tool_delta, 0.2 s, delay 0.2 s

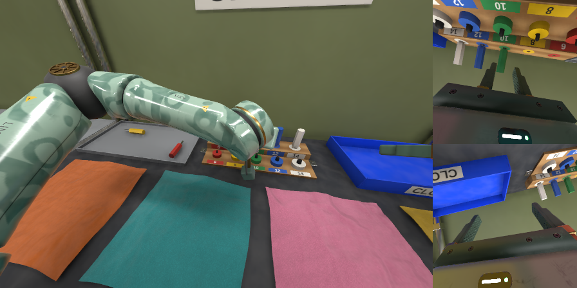R 409 186 232, -7 58 81, -100 -8 -3, 110. L 111 224 360, 34 52 79, -92 -1 40, 36. Base. Head 20 36. Camera 316, 0 58 81, 100 0 0

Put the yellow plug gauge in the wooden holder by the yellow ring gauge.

R500500500 L506548490503519520500 B500500500
